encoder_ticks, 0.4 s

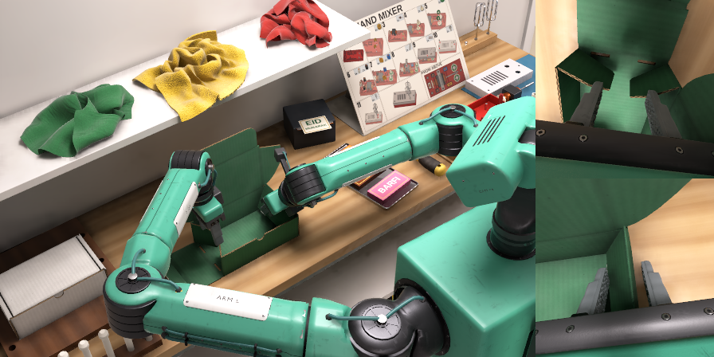R joints 82 6 -92 90 -138 82 -97, 656 107 41, 64 5 -77, 9 -100 1, 40. L joints 97 50 -99 94 -82 81 -44, 628 288 76, 1 -11 -99, 100 6 1, 52. Torso joints 576. Base. Camera -438 685 1211, 67 -35 -66, -51 -86 -6
2982,2113,1005,3072,482,2980,943,40,3153,2622,923,3114,1119,2975,1542,52,576,0,0,2048

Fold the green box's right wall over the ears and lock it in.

2987,2118,992,3073,487,2972,910,40,3145,2619,918,3107,1119,2973,1539,53,575,0,0,2048
